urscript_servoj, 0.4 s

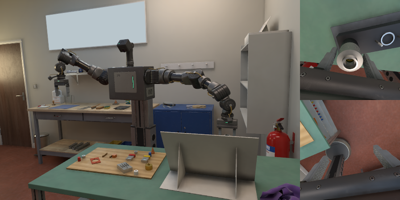R joints 141 46 -131 115 -75 29 151, 454 -364 390, 0 0 -100, 0 -100 0, 110. L joints 92 75 -131 37 -64 30 -116, 315 826 137, 0 0 -100, 9 -100 0, 63. Torso joints 873. Base. Camera 1616 1050 557, -87 -48 -14, -48 88 -4
servoj([2.4552, 0.8013, -2.2779, 2.0135, -1.3145, 0.5135, 2.6354]) # right
rq_move(0) # right
servoj([1.6122, 1.3058, -2.2862, 0.6521, -1.1237, 0.5297, -2.0162]) # left
rq_move(110) # left
set_torso([0.873])
set_base([0.000, 0.000, 0.0000])

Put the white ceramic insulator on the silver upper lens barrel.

servoj([2.4560, 0.8027, -2.2781, 2.0146, -1.3148, 0.5132, 2.6353]) # right
servoj([1.7098, 1.3225, -2.2944, 0.6622, -1.2062, 0.4785, -2.0677]) # left
set_base([0.000, 0.000, 0.0005])
